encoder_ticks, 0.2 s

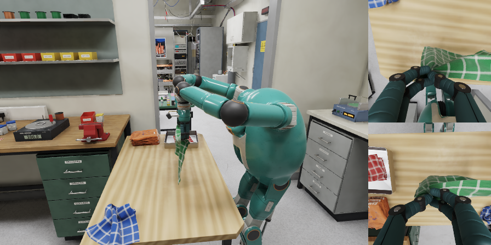R joints 105 54 -72 98 105 -94 -22, 450 -112 278, 0 0 -100, 0 100 0, 0, tips 0 -3 141, 12 9 145, -12 5 144. L joints 101 55 -68 98 -77 97 -24, 454 123 274, 0 -1 -100, -2 -100 1, 0, tips 0 5 142, 12 -7 144, -12 3 140. Torso joints 480. Base. Camera 564 1052 668, -11 -94 -32, -99 12 -2
3242,2664,1224,3167,3246,974,1796,0,0,-3,141,12,9,145,-12,5,144,3199,2671,1271,3166,1175,3149,1770,0,0,5,142,12,-7,144,-12,3,140,480,0,0,2048

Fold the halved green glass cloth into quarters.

3271,2663,1234,3128,3269,940,1771,0,0,17,129,12,-13,134,-12,-13,134,3233,2666,1278,3132,1199,3179,1767,0,0,-18,127,12,14,134,-12,12,135,480,0,0,2048
